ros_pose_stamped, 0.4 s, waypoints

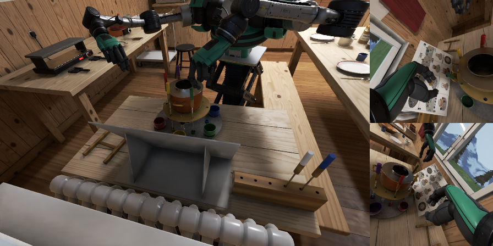R 657 -229 994, 6 25 -97, 26 93 25, 22, tips 15 28 124, 23 65 126, 6 65 125, -10 41 66, -22 39 59. L 616 120 995, 2 -1 -100, -83 55 -2, 23, tips 15 -28 125, 23 -66 126, 6 -66 126, -10 -40 66, -22 -39 60. Base. Camera 1034 368 1261, -58 -47 -67, -58 81 -7
right_pose: {position: {x: 0.6566, y: -0.2292, z: 0.9942}, orientation: {x: 0.132, y: 0.983, z: 0.127, w: 0.014}}
right_gripper: {position: 0.0218}
right_thumb: {thumb_x: 0.0148, thumb_y: 0.0283, thumb_z: 0.1242}
right_index: {index_x: 0.0232, index_y: 0.0652, index_z: 0.1257}
right_middle: {middle_x: 0.0063, middle_y: 0.0650, middle_z: 0.1248}
right_ring: {ring_x: -0.0099, ring_y: 0.0407, ring_z: 0.0655}
right_little: {little_x: -0.0216, little_y: 0.0390, little_z: 0.0590}
left_pose: {position: {x: 0.6162, y: 0.1198, z: 0.9950}, orientation: {x: -0.474, y: 0.880, z: -0.010, w: 0.007}}
left_gripper: {position: 0.0232}
left_thumb: {thumb_x: 0.0145, thumb_y: -0.0279, thumb_z: 0.1248}
left_index: {index_x: 0.0233, index_y: -0.0662, index_z: 0.1258}
left_middle: {middle_x: 0.0061, middle_y: -0.0659, middle_z: 0.1255}
left_ring: {ring_x: -0.0095, ring_y: -0.0401, ring_z: 0.0659}
left_little: {little_x: -0.0217, little_y: -0.0390, little_z: 0.0596}
base: {forward: 0.0000, left: 0.0000, turn_left: 0.000}

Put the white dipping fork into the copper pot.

right_pose: {position: {x: 0.6566, y: -0.2287, z: 0.9940}, orientation: {x: 0.132, y: 0.983, z: 0.126, w: 0.014}}
right_thumb: {thumb_x: 0.0147, thumb_y: 0.0288, thumb_z: 0.1246}
right_middle: {middle_x: 0.0063, middle_y: 0.0652, middle_z: 0.1249}
right_ring: {ring_x: -0.0099, ring_y: 0.0407, ring_z: 0.0656}
right_little: {little_x: -0.0208, little_y: 0.0386, little_z: 0.0599}
left_pose: {position: {x: 0.6535, y: 0.2660, z: 0.9991}, orientation: {x: -0.626, y: 0.780, z: 0.001, w: -0.003}}
left_gripper: {position: 0.0231}
left_thumb: {thumb_x: 0.0147, thumb_y: -0.0278, thumb_z: 0.1248}
left_middle: {middle_x: 0.0068, middle_y: -0.0655, middle_z: 0.1255}
left_ring: {ring_x: -0.0096, ring_y: -0.0402, ring_z: 0.0655}
left_little: {little_x: -0.0216, little_y: -0.0389, little_z: 0.0596}
base: {forward: 0.0000, left: 0.0001, turn_left: 0.000}
